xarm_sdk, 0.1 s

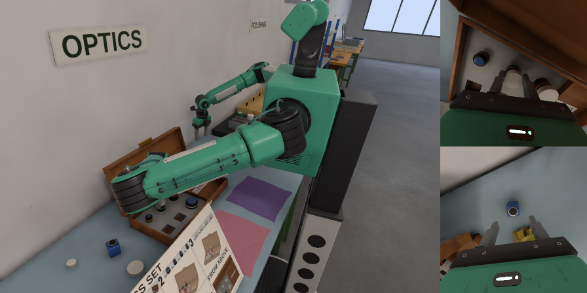R 552 -391 130, 1 0 -100, -34 -94 -1, 68. L 521 138 64, 0 0 -100, 14 -99 0, 40. Base. Camera 46 898 829, 25 -84 -48, -95 -32 6
right.set_servo_cartesian([552.3, -391.4, 130.1, -179.6, -0.4, -19.7])
right.set_gripper_position(524)
left.set_servo_cartesian([521.3, 138.1, 63.6, -180.0, 0.2, 8.2])
left.set_gripper_position(307)
base.move(0.0, 0.0, 0.0)

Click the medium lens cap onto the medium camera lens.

right.set_servo_cartesian([553.0, -391.1, 129.9, -179.6, -0.3, -19.7])
left.set_servo_cartesian([521.3, 138.6, 58.0, -180.4, 0.3, 8.2])
left.set_gripper_position(369)
base.move(0.0, -0.1, 0.0)
